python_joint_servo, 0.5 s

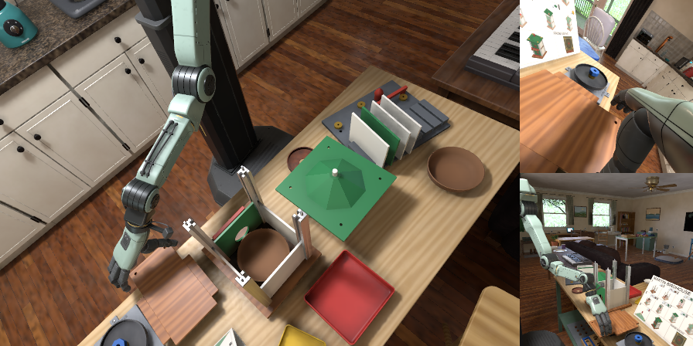R joints 73 27 61 -16 -54 32, 251 -663 64, 6 -1 -100, -16 -99 0, 115, tips 20 -31 137, 27 143 137, 5 144 138, -16 145 133. Torso joints 699. Base. Camera 770 -559 915, -43 31 -85, 78 60 -18
arm.servo_j([1.282, 0.473, 1.071, -0.280, -0.947, 0.567])
arm.gripper.move(0.115)
arm.move_thumb(0.020, -0.031, 0.137)
arm.move_index(0.027, 0.143, 0.137)
arm.move_middle(0.005, 0.144, 0.138)
arm.move_ring(-0.016, 0.145, 0.133)
torso.move(0.699)
base.move(0.000, 0.000, 0.000)

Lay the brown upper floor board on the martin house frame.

arm.servo_j([1.281, 0.496, 0.920, -0.311, -0.822, 0.618])
arm.move_thumb(0.019, -0.032, 0.136)
arm.move_ring(-0.016, 0.144, 0.133)
